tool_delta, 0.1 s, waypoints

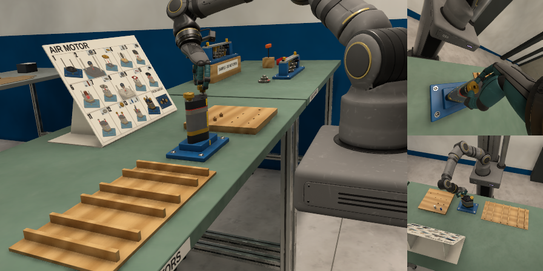R -13 169 938, -2 100 -2, 30 -2 -95, 11, tips 14 22 91, 14 54 92, 6 37 53. Base. Camera 306, -2 29 96, 100 5 0

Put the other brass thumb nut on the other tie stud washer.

R499499501501499552489t500506498i502490496m500499501 B500500500
